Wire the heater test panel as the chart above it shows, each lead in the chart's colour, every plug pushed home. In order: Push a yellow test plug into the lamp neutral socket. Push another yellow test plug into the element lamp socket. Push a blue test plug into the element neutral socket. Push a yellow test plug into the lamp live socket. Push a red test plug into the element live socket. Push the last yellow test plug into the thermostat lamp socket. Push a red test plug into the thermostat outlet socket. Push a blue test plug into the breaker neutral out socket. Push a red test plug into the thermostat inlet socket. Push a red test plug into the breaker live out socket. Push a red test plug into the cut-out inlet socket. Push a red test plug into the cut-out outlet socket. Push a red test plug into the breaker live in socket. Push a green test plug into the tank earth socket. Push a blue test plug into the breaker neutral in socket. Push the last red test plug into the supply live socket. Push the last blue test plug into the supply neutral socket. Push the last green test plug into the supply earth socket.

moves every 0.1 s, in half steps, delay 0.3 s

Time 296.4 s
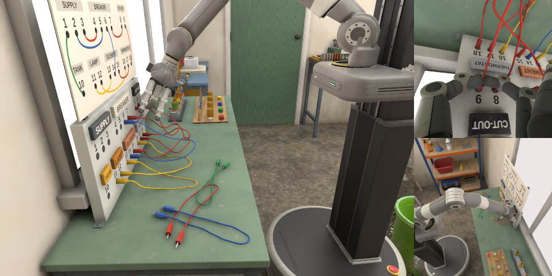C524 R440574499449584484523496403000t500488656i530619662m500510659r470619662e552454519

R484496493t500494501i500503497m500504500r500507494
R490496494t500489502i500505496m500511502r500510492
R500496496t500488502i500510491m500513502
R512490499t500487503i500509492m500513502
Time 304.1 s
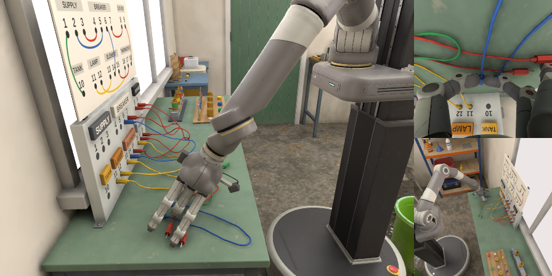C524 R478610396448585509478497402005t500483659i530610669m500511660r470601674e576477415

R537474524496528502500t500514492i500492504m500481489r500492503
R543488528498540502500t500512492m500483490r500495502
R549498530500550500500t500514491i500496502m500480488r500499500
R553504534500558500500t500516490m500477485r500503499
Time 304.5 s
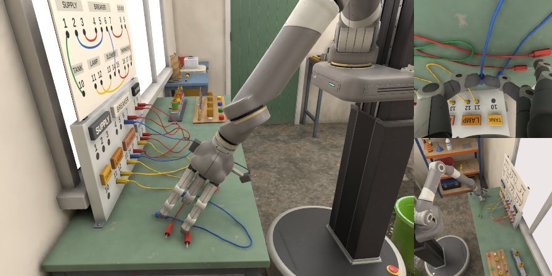C524 R486603400449585511470495405005t500483659i530600674m500511660r470593677e584470415

R554508536502560500500t500518488i500499500m500474482
R554510536502560500500t500520487m500472480r500503499
R554512536500560498500t500521485m500470477r500502499
R552512536500560498500i500499500
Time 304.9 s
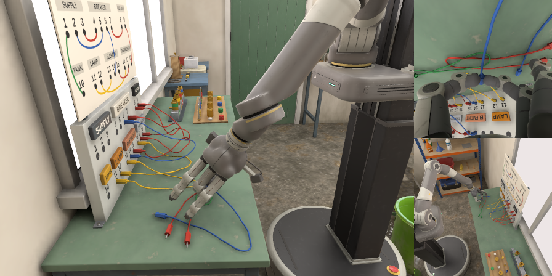C524 R497603407456585529436493424005t500483659i530595677m500511661r470591677e591472411

R548514536500556500500
R541520528502546500500
R533526521502536498500
R521530515500524498500
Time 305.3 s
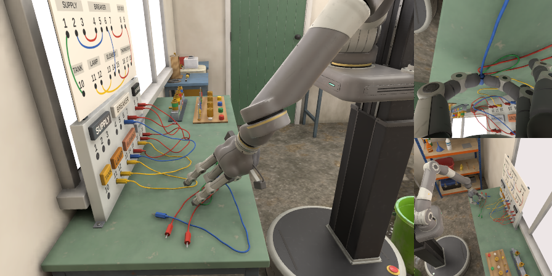C524 R510605416473585545409493459005t500483660i530594676m500511660r470594677e592475408

R510528508500512500500
R506526506
R500524506502502496500t500522485i500497502r500501500
Rt500516489i500502499m500478484r500508496
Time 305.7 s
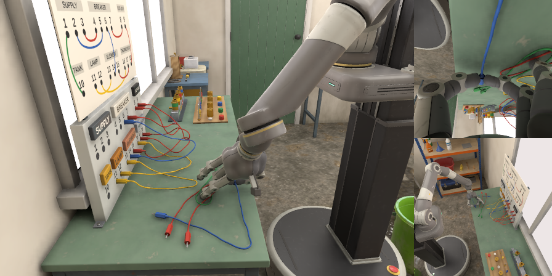C524 R516610419484585550402492482005t500483660i530597675m500511660r470594676e591479407

Rt500503496i500515491m500495494r500517491
Rt500494499i500512493m500508499r500522487
Rt500493500i500519487m500511500r500521486
Rt500492500m500512501r500515488
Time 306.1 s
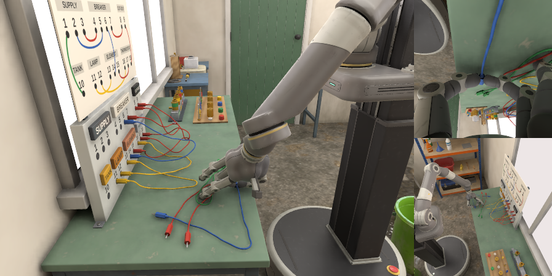C524 R517612420481585549402488484005t500483660i530603672m500511660r470598675e592480406

Rt500496500i500509492m500506501r500509492
Ri500505495m500501500r500505496
R500500500i500502498
hold
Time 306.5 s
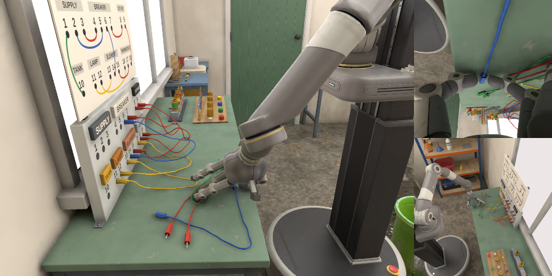C524 R516613420484585551402492484022t500476659i530623658m500522660r470621660e590482406

hold
Rt500501500i500503497
hold
hold
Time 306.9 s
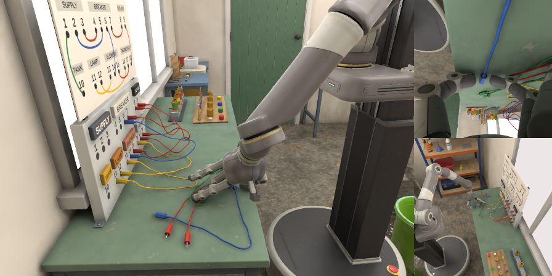C524 R516613420485585551402493484022t500476658i530623658m500522660r470625657e590482407

R500494500i500503496
R500488500i500504496
R500474500
R500464500500496498500i500503497
R496458496500488498500i500503497
R494458490500480500500
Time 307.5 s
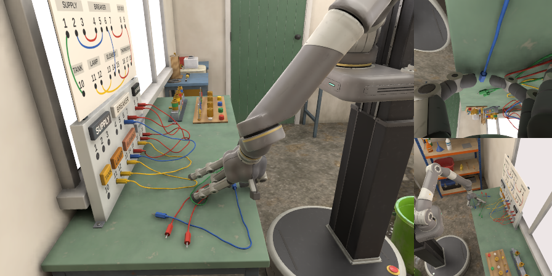C524 R516611420485585551402493483022t500476658i530623658m500522660r470625657e590480407

R491466484500468500500
R487476479500456500500
R483486475500448502500
R483492473500442502500
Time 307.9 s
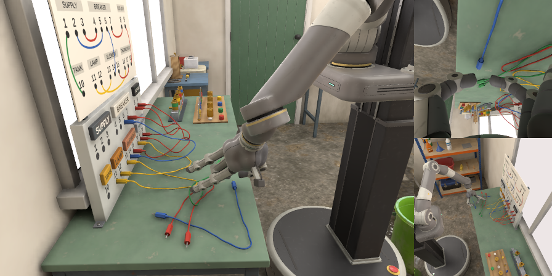C524 R515602418478585548405493468022t500476658i530622659m500522660r470625657e594472410

R483496473500440500500
R481496475500442500500
R479494475500442502500
R481494475500440502500
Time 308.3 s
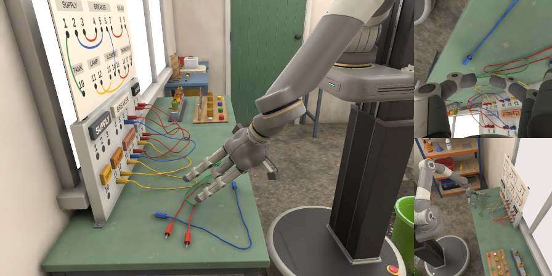C524 R511600412460585534428493431022t500476658i530622659m500522660r470625657e598466411

R481496475500440500500
R479496477498442500500
R479494475498442500500
R479494475498442500500
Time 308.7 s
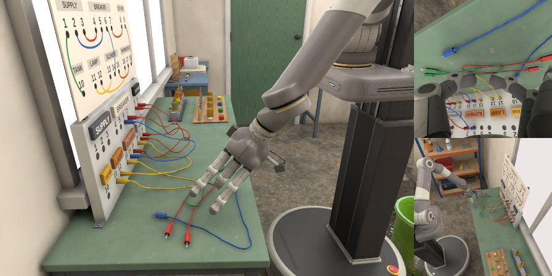C524 R506599405449585513466494406022t500476658i530622659m500522660r470625657e599462414

R479496477498442500500
R477496475498440500500
R479496475498440500500
R477494477498442500500
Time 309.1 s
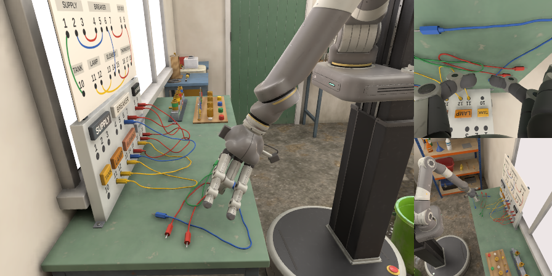C524 R501598399448585489511493401022t500476658i530622659m500522660r470625657e593458419

R475494475498440500500
R475494475498440500500
R475494475500442500500
R473494473500442500500e441518531
